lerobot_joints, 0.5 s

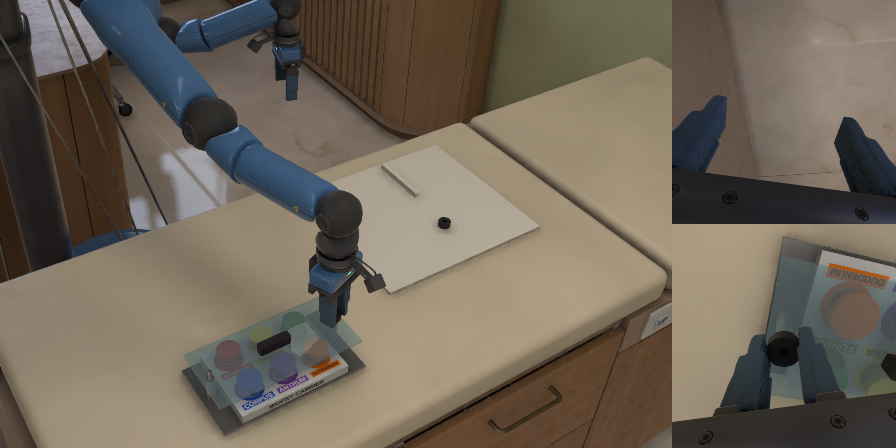R joints 62 58 36 0 -94 170, 385 -785 860, 0 0 -100, -78 -62 0, 27. L joints -18 22 93 0 -115 18, 529 67 816, 0 0 -100, 0 100 0, 94. Torso joints 598. Base. Camera 30 -1774 1925, 26 73 -63, 95 -30 4
{"right_j1.pos": 61.8, "right_j2.pos": 57.9, "right_j3.pos": 35.7, "right_j4.pos": -0.1, "right_j5.pos": -93.5, "right_j6.pos": 169.8, "right_grip.pos": 28, "left_j1.pos": -18.3, "left_j2.pos": 21.9, "left_j3.pos": 93.0, "left_j4.pos": 0.0, "left_j5.pos": -114.8, "left_j6.pos": 18.3, "left_grip.pos": 100, "t1.pos": 598.2, "forward.pos": 0.0, "left.pos": 0.0, "turn_left.pos": 0.0}

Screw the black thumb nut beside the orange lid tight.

{"right_j1.pos": 61.8, "right_j2.pos": 58.0, "right_j3.pos": 35.3, "right_j4.pos": -0.1, "right_j5.pos": -93.4, "right_j6.pos": 170.2, "right_grip.pos": 44, "left_j1.pos": -18.3, "left_j2.pos": 21.9, "left_j3.pos": 93.0, "left_j4.pos": 0.0, "left_j5.pos": -114.8, "left_j6.pos": 18.3, "left_grip.pos": 100, "t1.pos": 598.2, "forward.pos": 0.1, "left.pos": 0.1, "turn_left.pos": 0.0}
